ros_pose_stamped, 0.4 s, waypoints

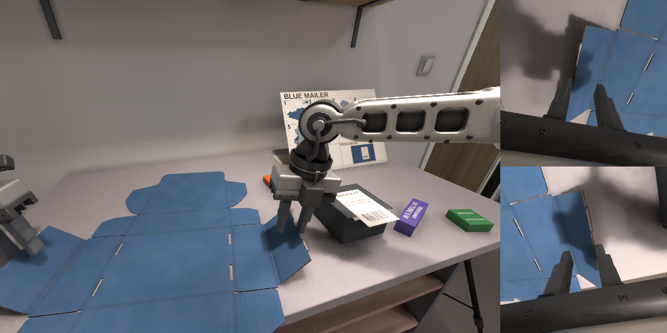R 426 -136 67, 0 14 -99, -2 -99 -14, 32. L 436 344 66, 0 -14 -99, -1 -99 14, 31. Base. Camera 130 -13 349, 89 -12 -44, -14 -99 0
right_pose: {position: {x: 0.4263, y: -0.1356, z: 0.0667}, orientation: {x: -0.997, y: 0.008, z: -0.002, w: 0.070}}
right_gripper: {position: 0.0318}
left_pose: {position: {x: 0.4356, y: 0.3439, z: 0.0660}, orientation: {x: 0.997, y: -0.007, z: 0.002, w: 0.072}}
left_gripper: {position: 0.0310}
base: {forward: 0.0000, left: 0.0000, turn_left: 0.000}

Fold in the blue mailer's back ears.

right_pose: {position: {x: 0.4256, y: -0.1588, z: 0.0186}, orientation: {x: -0.993, y: 0.006, z: -0.001, w: 0.120}}
right_gripper: {position: 0.0299}
left_pose: {position: {x: 0.4355, y: 0.3678, z: 0.0192}, orientation: {x: 0.993, y: -0.007, z: 0.001, w: 0.119}}
left_gripper: {position: 0.0296}
base: {forward: 0.0000, left: 0.0001, turn_left: 0.000}
